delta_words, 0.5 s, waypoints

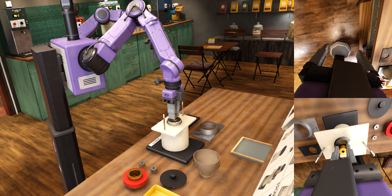R 77 466 931, 0 100 0, -60 0 -80, 23. L 43 380 1589, 0 100 0, 52 0 -85, 94. Base. Camera 633, -3 38 93, 100 8 0

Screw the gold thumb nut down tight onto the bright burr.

R right 1 cw 69 close 23 L right 0
